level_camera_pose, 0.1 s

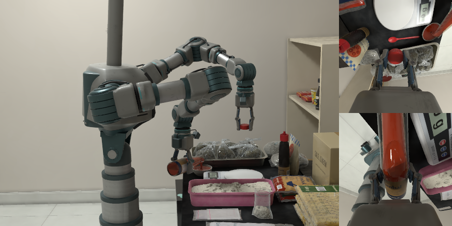R 28 561 1628, -4 100 -6, 81 -1 -59, 55. L 284 421 1707, -1 100 0, -96 -1 28, 35. Base. Camera 627, -1 20 98, 100 4 0
R507640657496600494581499441055 L571605677499600500404499528035 B500500500

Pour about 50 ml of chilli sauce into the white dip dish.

R507643657505600504580499441045 L571605677499600501404499528025
